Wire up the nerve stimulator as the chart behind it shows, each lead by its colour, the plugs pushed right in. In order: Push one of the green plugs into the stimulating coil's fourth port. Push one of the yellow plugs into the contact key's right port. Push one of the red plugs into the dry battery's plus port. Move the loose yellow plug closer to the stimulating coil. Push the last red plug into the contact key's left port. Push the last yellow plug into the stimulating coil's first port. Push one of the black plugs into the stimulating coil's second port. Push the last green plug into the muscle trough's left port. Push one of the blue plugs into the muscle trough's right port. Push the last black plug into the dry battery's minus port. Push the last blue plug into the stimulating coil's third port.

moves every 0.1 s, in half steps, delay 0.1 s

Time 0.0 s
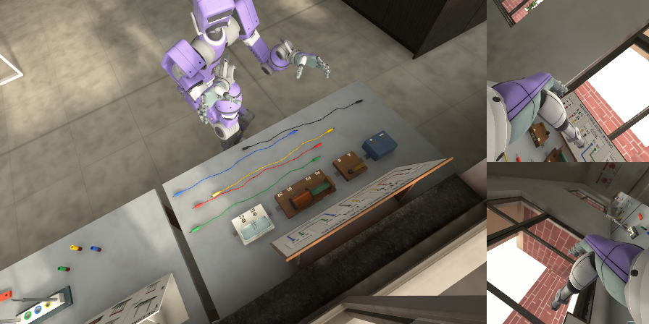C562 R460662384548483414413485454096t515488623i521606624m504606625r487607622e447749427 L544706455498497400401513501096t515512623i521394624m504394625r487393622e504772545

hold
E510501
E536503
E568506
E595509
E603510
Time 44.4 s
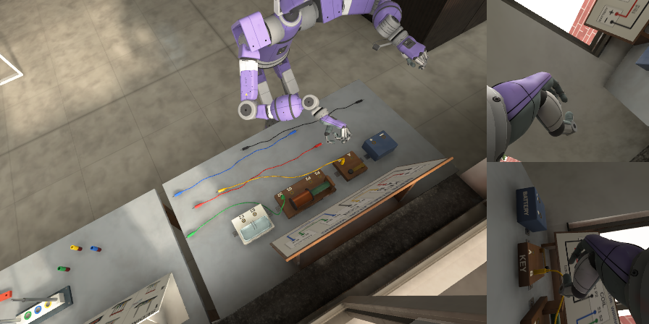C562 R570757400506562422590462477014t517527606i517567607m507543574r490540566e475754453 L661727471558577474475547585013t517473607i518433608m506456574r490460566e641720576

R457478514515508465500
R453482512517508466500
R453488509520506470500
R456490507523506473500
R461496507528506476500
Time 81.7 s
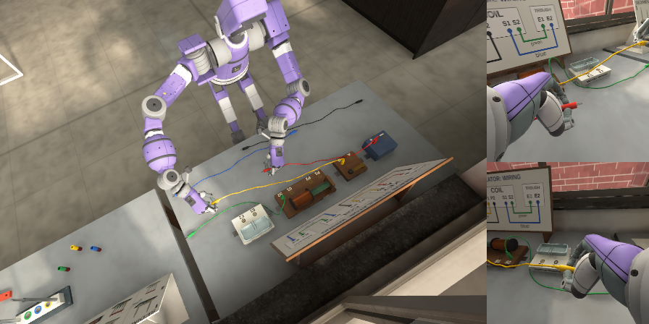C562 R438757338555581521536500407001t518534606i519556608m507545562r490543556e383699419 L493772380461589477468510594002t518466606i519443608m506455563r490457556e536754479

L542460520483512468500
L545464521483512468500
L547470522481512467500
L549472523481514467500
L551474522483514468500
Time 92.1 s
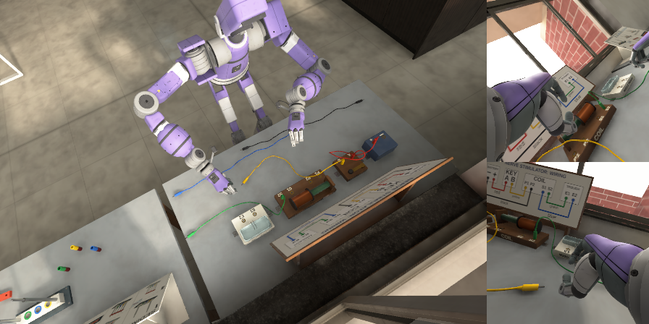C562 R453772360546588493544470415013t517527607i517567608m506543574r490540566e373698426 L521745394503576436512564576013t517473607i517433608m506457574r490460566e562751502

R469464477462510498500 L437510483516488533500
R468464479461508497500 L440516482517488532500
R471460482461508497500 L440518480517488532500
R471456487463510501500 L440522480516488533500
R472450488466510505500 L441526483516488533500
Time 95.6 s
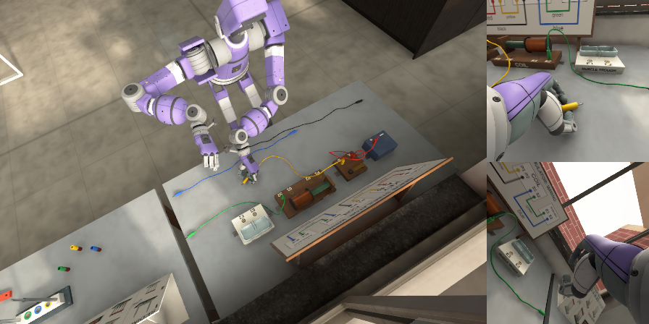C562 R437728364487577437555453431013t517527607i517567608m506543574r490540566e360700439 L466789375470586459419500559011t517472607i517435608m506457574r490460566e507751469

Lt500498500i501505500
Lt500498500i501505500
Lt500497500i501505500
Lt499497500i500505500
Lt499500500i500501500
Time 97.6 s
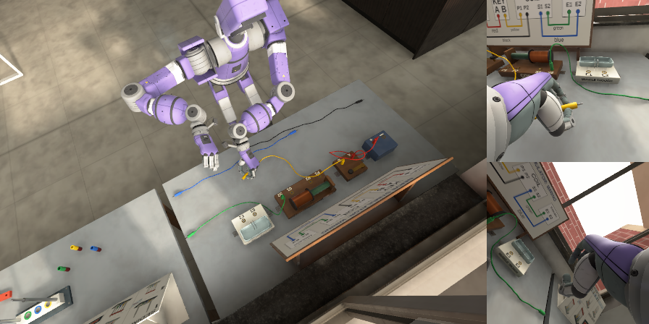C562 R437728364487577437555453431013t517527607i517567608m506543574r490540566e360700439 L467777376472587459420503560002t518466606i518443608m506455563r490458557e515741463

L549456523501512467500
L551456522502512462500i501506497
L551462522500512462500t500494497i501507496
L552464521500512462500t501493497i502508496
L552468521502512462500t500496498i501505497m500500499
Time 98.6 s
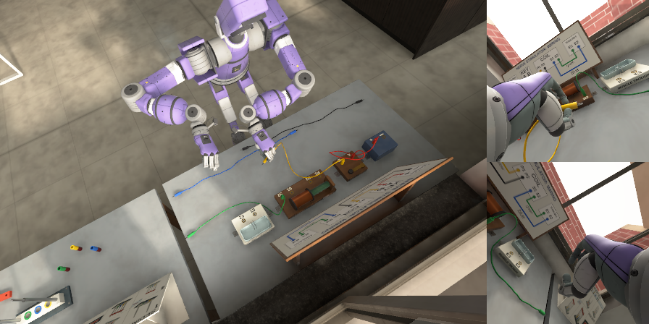C562 R437728364487577437555453431013t517527607i517567608m506543574r490540566e360701439 L493760386518590461447543574002t518466606i519443608m506455562r490457556e537727464

L557478521501512464500
L560480520502512462500
L561482518502512462500
L562484519502514462500
L567486519505514464500e553464532
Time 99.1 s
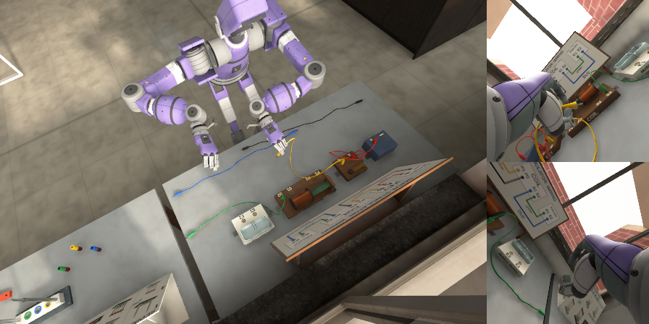C562 R437728364487577437555453431013t517527607i517567608m506543574r490540566e360700439 L511754392544579457475556579002t518466606i519443608m506455562r490457556e549719468

L572484517509514466500e552456534
L580484515512516468500e556452543
L585490515518516471500e560458554
L590492513519516472500e557458559
L593498508521516473500e549460557
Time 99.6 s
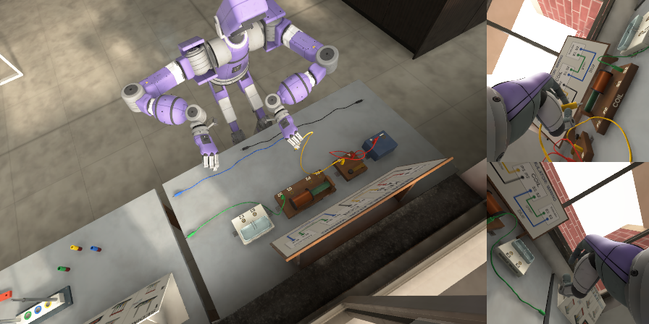C562 R437728364487577437555453431013t517527607i517567608m506543574r490540566e359700439 L531750396560567456503553585002t518466606i519443608m506455562r490457556e564709479

L591506498523518474500e540466553
L587516485523518474500e527474539
L575526469521518473500t501496498e511484517
L556538453521516473500t501494498i501507497e492496489
L531546437523516474500t501493497i502508496e473502461
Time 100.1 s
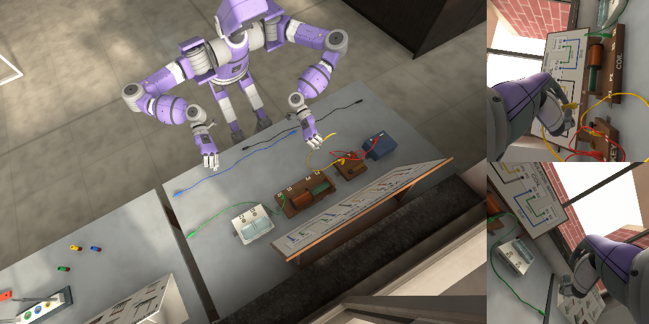C562 R437728364487577437555453431013t517527607i517567608m506543574r490540566e360701439 L553752394569559459527532591002t518466606i519443608m506455562r490457556e572702489

L507552427522518475500t501492496e456508441
L485552425518516478500t501491495i502509494e447518436
L474548425514512482500t501490495i501510494e438520434
L472538442509508487500
L476528460506506492500
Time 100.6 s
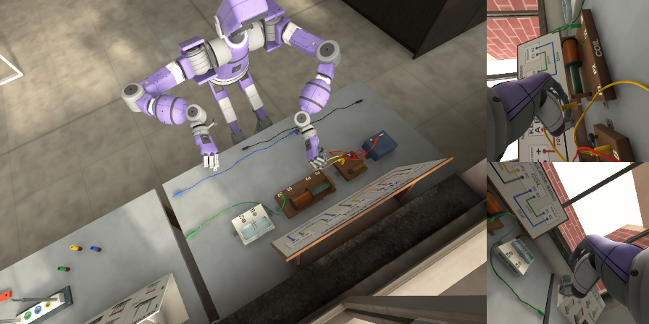C562 R437728364487577437555453431013t517527607i517567608m506543574r490540566e360700439 L556764377576551459543508590001t518466606i519444607m506455562r490457556e561704476

L486514479
Lt501493497i502507496
Lt501496498i501504498
hold
hold
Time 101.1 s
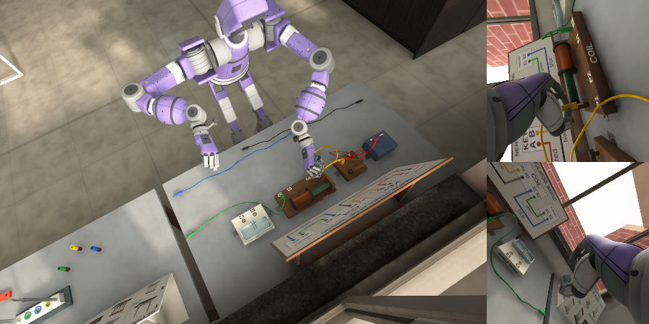C562 R437728364487577437555453431013t517527607i517567608m506543574r490540566e360700439 L553767371576550458546504589001t518466606i519444608m506455562r490457556e556706471

hold
hold
hold
hold
hold
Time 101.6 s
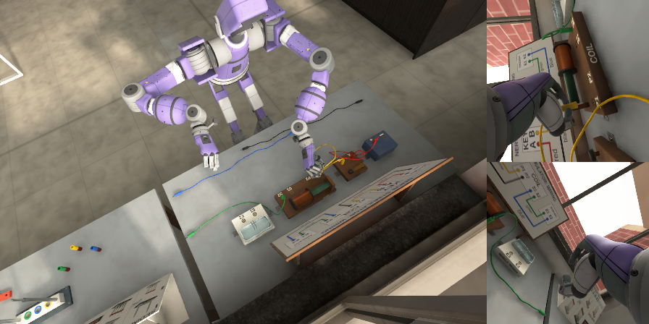C562 R437728364487577437555453431013t517527607i517567608m506543574r490540566e360700439 L552767371576550458546504589002t519466606i519443608m506455562r490457556e556707471

L500508500499500497500
L500516500501500494500
L500522500504500493500
L501522498504500493500
L502522501
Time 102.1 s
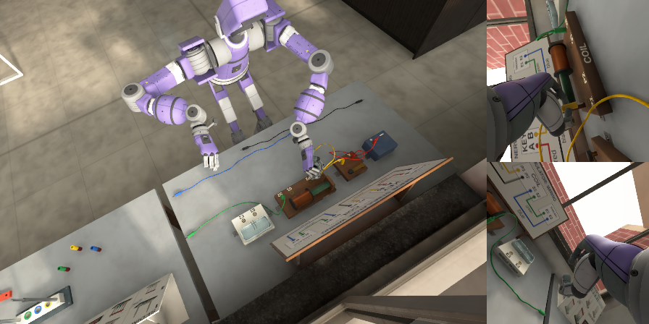C562 R437728364487577437555453431013t517527607i517567608m506543574r490540566e360700439 L553770371578547459546501589002t519466606i519443608m506455562r490457556e555708471

L500518500
L500510500
L498508499
hold
L500502500
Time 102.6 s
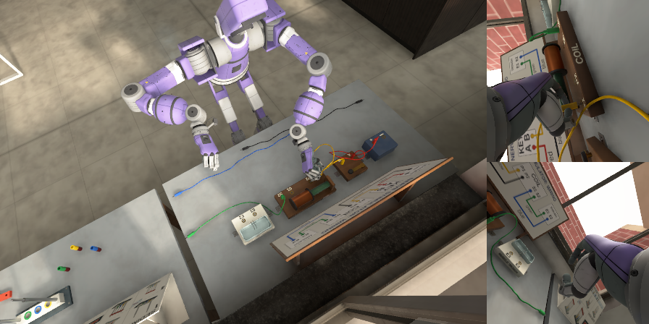C562 R437728364487577437555453431013t517527607i517567608m506543574r490540566e360700439 L553774371579546459546500589002t518466606i519443608m506455562r490457556e554711470

hold
hold
hold
L500504500t500493497i501508495m500500501r500500501
L502510501t501488494i502513492
L502514501t502487493i503513492
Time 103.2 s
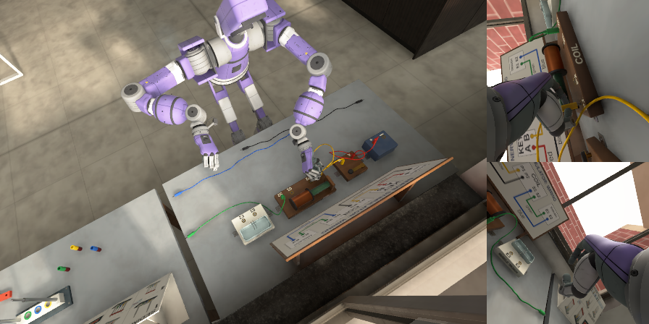C562 R437728364487577437555453431013t517527607i517567608m506543574r490540566e360700439 L553774371579547459546500589001t518466606i519443608m506455562r490457556e554711470

L502516501t502486492i502514491
L501518503t503483491i503517489r500500499
L503520504t503481489i504519487
L503524504t504478486i504521484
L504524502t505476484i506523482
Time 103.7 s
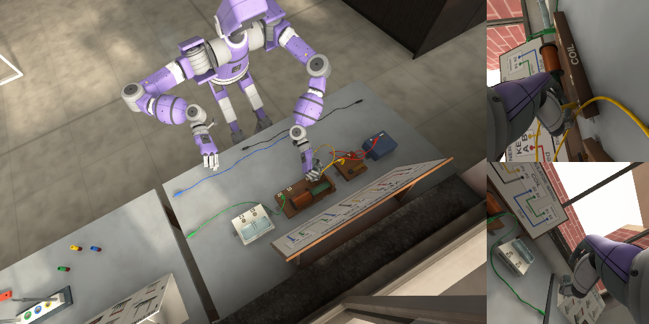C562 R437728364487577437555453431013t517527607i517567608m506543574r490540566e360700439 L553777371579546459546501589001t517465606i519444607m506455563r490457556e553714470

L504524502t505472480i507526479e492508494
L504528502t505473481e493508496
hold
Lm500500499
hold
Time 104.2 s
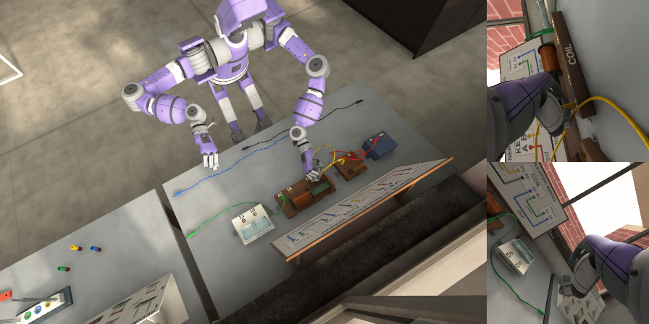C562 R437727364487577437555453431013t517527607i517567608m506543574r490540566e360700439 L553777372579546459546502589000t516464605i518443608m506455563r490457556e553714470

hold
L502518501
L500510500
L501502498
L501494498
L501494498
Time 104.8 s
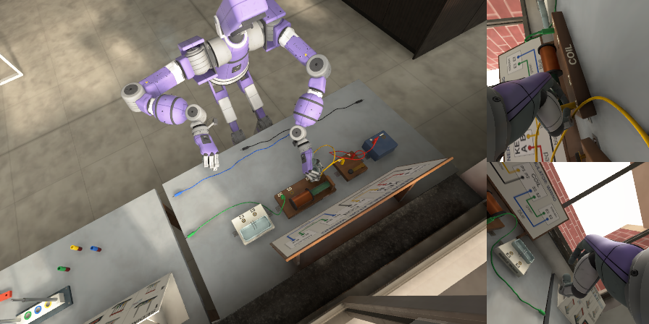C562 R437728364487577437555453431013t517527607i517567608m506543574r490540566e360700439 L553777372578547459546501589000t516464605i518443608m506455562r490457556e553713470

Lt505474482i507526480
L498496499
Lt505473480i507527478
hold
Lt503478485i505522484
Lt501492496i502509496
Lt500501500i500499500
Lt500501500
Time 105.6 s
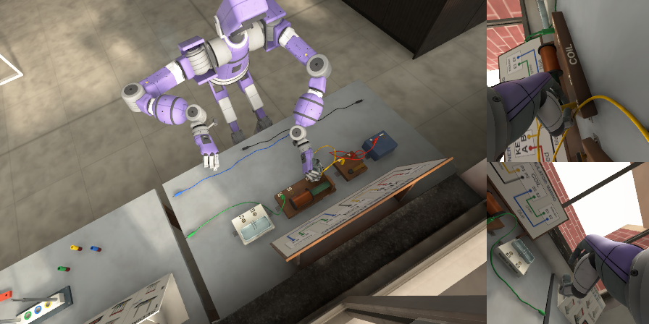C562 R437728364487577437555453431013t517527607i517567608m506543574r490540566e360700439 L553777371579546459546500589000t517465606i519443608m506455562r490457556e553713470

Lt500501499i499498499
Lt499502499i499498499
Lt499505499i499494499m500501502r500501502
Lt499509500i499491499m500501506r500501505
Lt500506501i499494500m500502507r500503506
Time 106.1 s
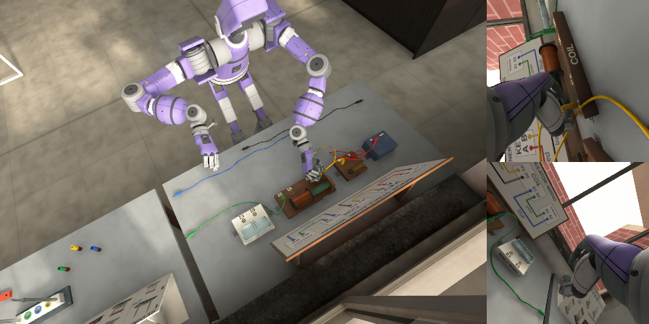C562 R437728364487577437555453431013t517527607i517567608m506543574r490540566e360700439 L553776371579546459546501589006t517469606i518439608m506455563r490457556e553713470

Lt501502501m500501507r500502506
Lt501499500m500500506r500501505
hold
L496498503t500499500r500500502
L490492506
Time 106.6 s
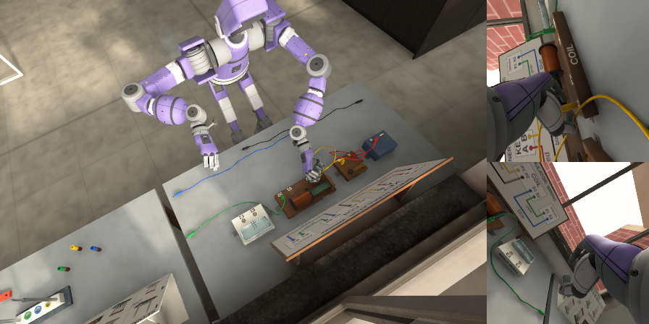C562 R437728364487577437555453431013t517527607i517567608m506543574r490540566e360700439 L553776371579546459546500589014t518474606i517433608m506457573r490460565e553713470

L481482510m500500501
L468464517499500502500
L460446524497498505500
L455434530493498514500e519456512
L452432536488496523500
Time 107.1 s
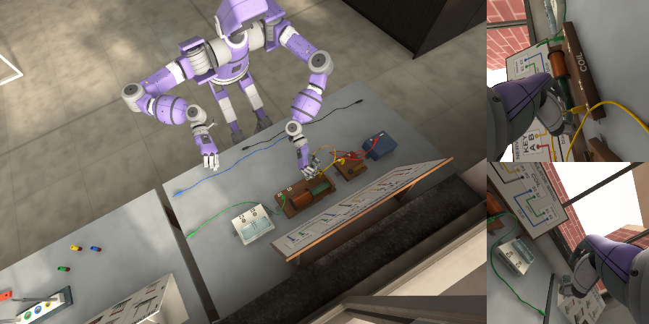C562 R437728364487577437555453431013t517527607i517567608m506543574r490540566e360700439 L547770375578547459546502589013t517473606i517433608m506457574r490460566e555708471

L450436539483496527500
L448442543482494531500
L447452545481494533500e521494520
L444458547480494535500e519500519
L440464550480496535500e518510518
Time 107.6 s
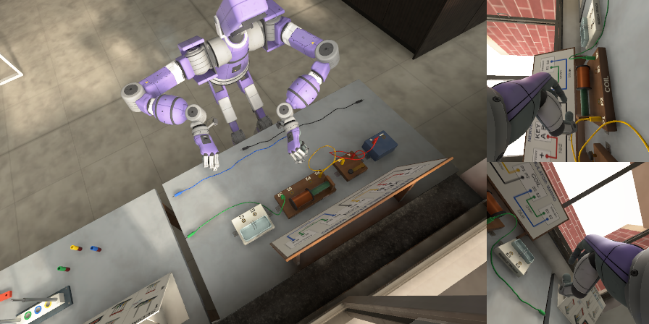C562 R437728364487577437555453431013t517527607i517567608m506543574r490540566e360700439 L534755385567559454539525589013t517473606i517433608m506457574r490460566e562702477

L439468552480496535500e511516513
L438478553482496534500e507524508
L438482553484494535500e500526500
L445490550490494533500e498528499
L449494546493494535500e496526498
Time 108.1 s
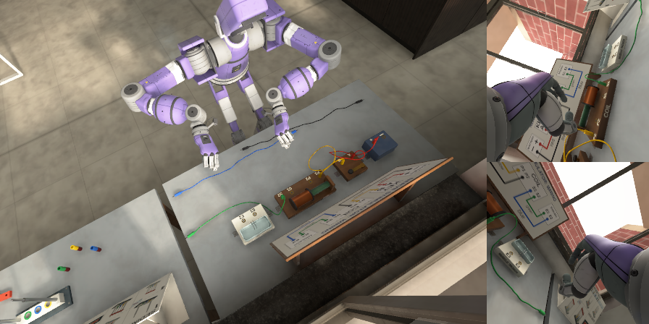C562 R437728364487577437555453431013t517527607i517567608m506543574r490540566e360700439 L517748398549568446524550584013t517473606i517433608m506457574r490460566e565706480

L455498539499496536500
L459504535506496537500
L461506531512496538500
L464508531512498538500
L465510529513498536500e503516504
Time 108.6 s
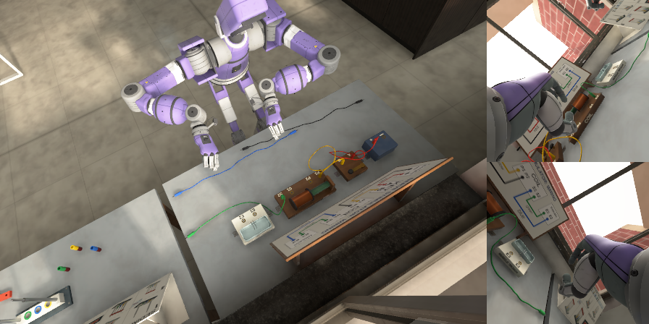C562 R437728364487577437555453431013t517527607i517567608m506543574r490540566e360700439 L505748408527581448503553585013t517473606i517433608m506457574r490460566e564713480

L465512529512498538500e502520505
L466516527512498538500e501524507
L466520527512498538500
L468524526512496538500
L469528524512496538500
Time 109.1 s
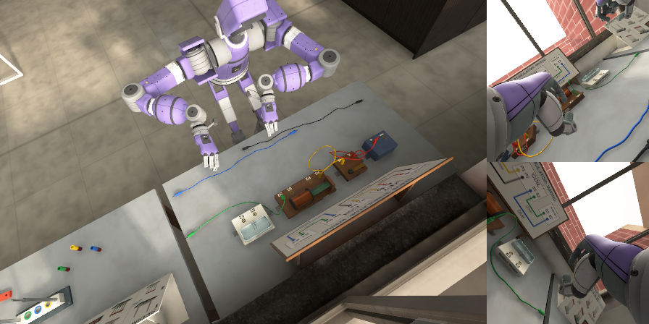C562 R437728364487577437555453431013t517527607i517567608m506543574r490540566e360700439 L495752416499590457486542590013t517473606i517433608m506457574r490460566e564719481

L471532521512498538500
L472534519512498538500
L474536516512498538500e505538525
L476540515512498538500e505538530
L481544510512498538500e505540534
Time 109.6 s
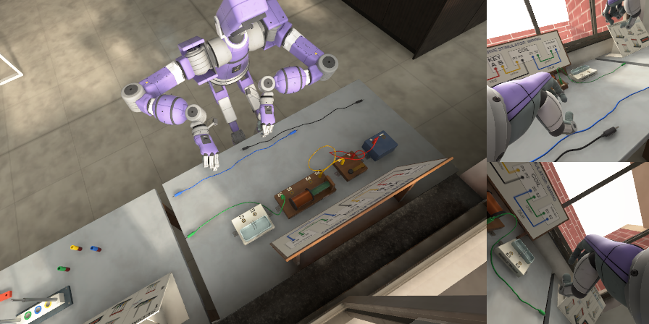C562 R437728364487577437555453431013t517527607i517567608m506543574r490540566e360701439 L486760422470589467472525593013t517473606i517433608m506457574r490460566e565730487

L483544507511496535500e505540534
L487546504511496535500
L487542502509498534500
L493534501507498526500
L496522500505498516500
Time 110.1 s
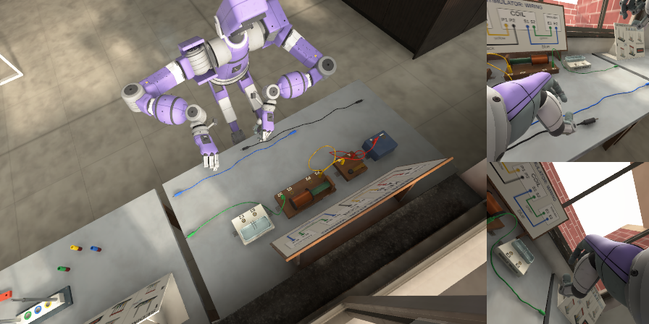C562 R437728364487577437555453431013t517527607i517567608m506543574r490540566e360700439 L481771424443578474465505593013t517473606i517433608m506457574r490460566e566740495

L497510501503500508500
hold
L502500501
hold
L498502499
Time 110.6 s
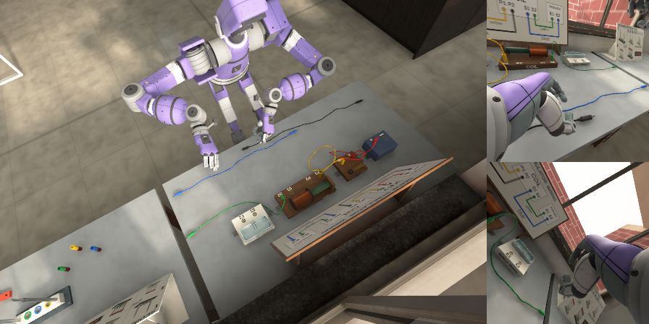C562 R437728364487577437555453431013t517527607i517567608m506543574r490540566e360700439 L480773424438574475464501593013t517473606i517433608m506457574r490460566e566742498

L485512494503500495500
L470524489506498488500
L450540483508498480500e447514438
L441550478510498476500e432514431
L445552480508500480500e435516443
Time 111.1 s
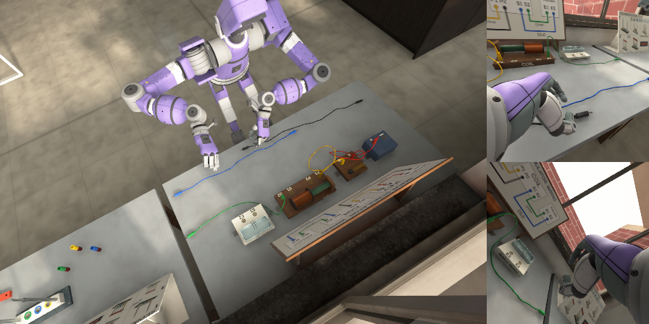C562 R437728364487577437555453431013t517527607i517567608m506543574r490540566e360700439 L473780422445581478463500593013t517473606i517433608m506457574r490460566e560744491

L462546487505500487500e451518468
L480534494e473514486
L490522497t500497500i500503500e486510497
L496514498t500495500i501505500
L498508499i501505500
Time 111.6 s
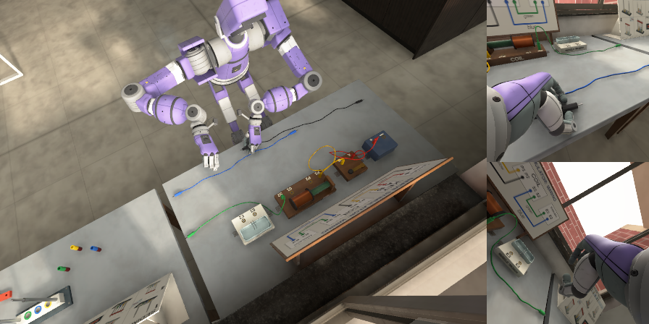C562 R437728364487577437555453431013t517527607i517567608m506543574r490540566e360700439 L466789419452586481463500593011t517472607i517434608m506457574r490460566e549748483

L500506500i501505500
Li500505500
Lt499498500i500505500
L500504500t499497500i500505500
Lt500501500i501505500
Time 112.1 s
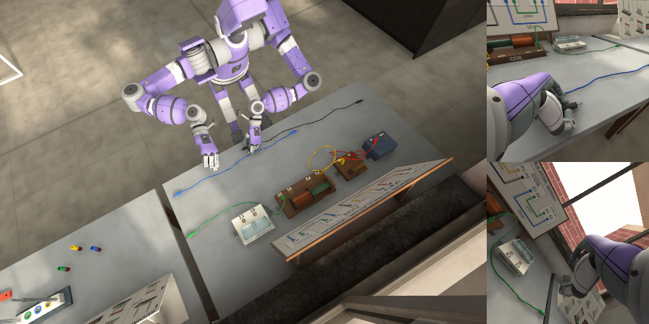C562 R437728364487577437555453431013t517527607i517567608m506543574r490540566e360700439 L466789419452586481463500593003t518468606i518442608m507457574r490460566e549748483

Lt500498499i501502499m500500499
L500498500t500494497i501505497m500500497r500500497
L499490502t500490495i501507495
L500472500t500493497i501506496m500500497r500500497
L500458500t500496499i501505498m500500497r500500497
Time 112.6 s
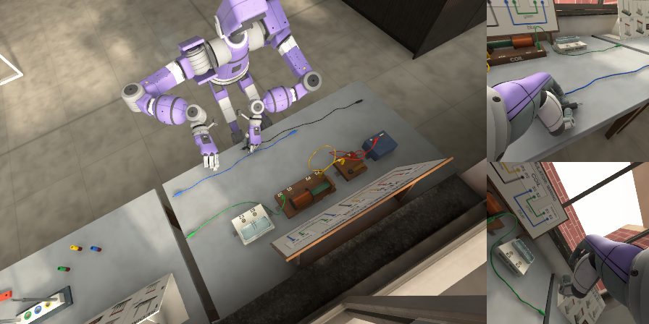C562 R437728364487577437555453431013t517527607i517567608m506543574r490540566e360700439 L466788419452586481463500593001t518466605i519444607m507457572r490460563e549748483

L500454500t500497499m500500497e504478484
L500460500i500504498m500500497r500500497e504478484
L500478500m500500497r500499497
L500492500m500500497
hold
